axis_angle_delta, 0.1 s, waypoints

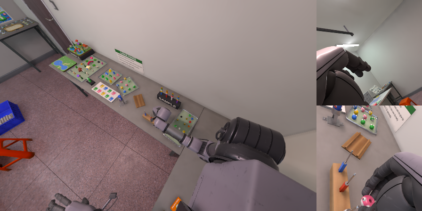R 408 -344 186, -3 8 -100, 81 -58 -8, 16, tips 15 32 124, 22 62 125, 5 64 125, -12 43 56, -28 40 51. L 443 257 383, 75 26 -61, -59 -17 -79, 96, tips 15 12 123, 26 -105 124, 5 -106 125, -16 -106 122, -40 -102 103. Base. Camera 197 -56 983, 28 -42 -87, -83 -55 0

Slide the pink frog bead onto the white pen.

right position: 0.0 0.5 -1.4; rotation: 0.35 -0.28 0.90 0.2; gripper: 0.1; thumb: 0.0 0.7 -0.2; index: 0.0 -0.3 -0.1; middle: 0.0 -0.5 -0.2; ring: 0.0 0.0 0.0; little: 0.0 -0.1 0.0
left position: 0.0 0.0 0.0; rotation: -0.51 0.86 0.05 0.5
base: 0.0 0.0 0.0
